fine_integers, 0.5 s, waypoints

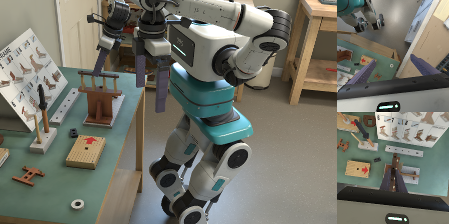R 426 -135 225, 30 -18 -94, -51 -86 0, 15. L 408 345 379, 0 0 -100, 0 100 0, 128. Base. Camera 742 1130 864, -38 -76 -53, -91 42 6
42578,-13456,22457,28974,-7862,5211,1514,40779,34511,37897,-1,31413,0,12800,0,0,0

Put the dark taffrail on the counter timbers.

42608,-13462,21404,28970,-7869,5215,0,40781,34513,37890,-1,31415,-1,12800,-3,0,0
